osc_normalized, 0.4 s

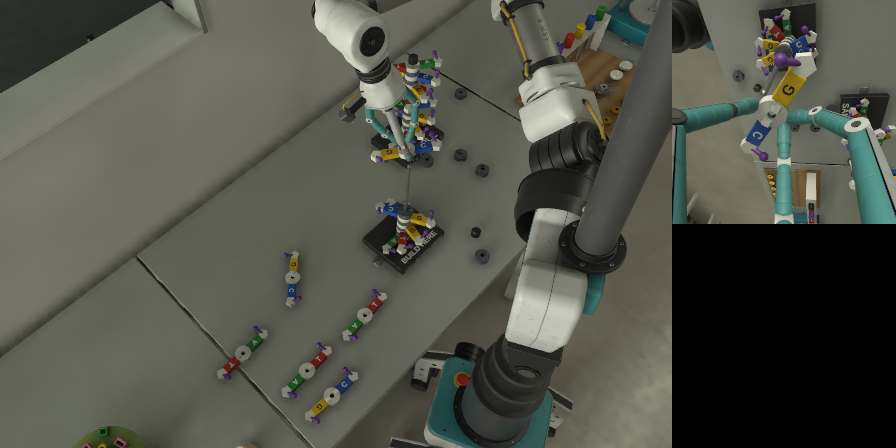R 344 -237 1076, -25 -15 -96, 50 -87 0, 21, tips 0 -36 199, 7 4 200, -6 3 199. Base. Camera 152 492 1936, 24 -49 -84, -93 -37 -6

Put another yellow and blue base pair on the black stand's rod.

[-0.027, -0.023, -0.013, 0.009, 0.005, 0.006, 0.93, 0.000, 0.000, 0.000, 0.000, 0.000, 0.000, 0.000, 0.000, 0.000, 0.000, 0.000, 0.000]
